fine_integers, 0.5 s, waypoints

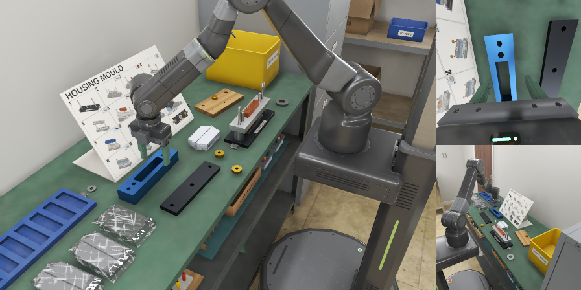R 537 319 71, -1 0 -100, -100 0 1, 72. Base. Camera -60 1014 761, 39 -71 -59, -88 -47 -2
53664,31919,7086,22211,-22150,-54,7233,0,0,0

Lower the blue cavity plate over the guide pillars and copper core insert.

54755,33956,6415,22255,-22187,-68,7234,0,0,0
